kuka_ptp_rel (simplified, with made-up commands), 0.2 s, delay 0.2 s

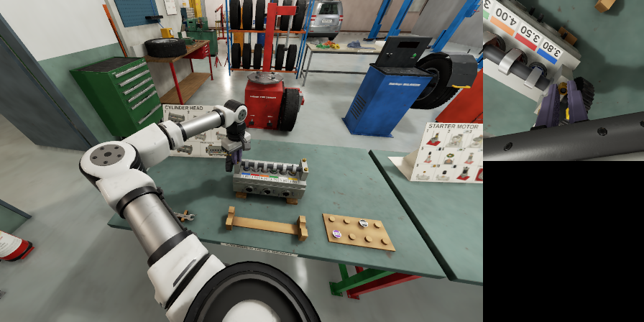R joints -62 103 92 99 78 86 -85, 746 103 993, 0 -1 -100, -74 67 0, 13. Torso joints 675. Base. Camera 251 12 1471, 71 10 -69, 14 -99 0

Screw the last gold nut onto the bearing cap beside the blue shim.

PTP_REL {A1 0.06, A2 -1.23, A3 -1.01, A4 -0.10, A5 0.88, A6 1.28, A7 24.58}
GRIP(0.3)
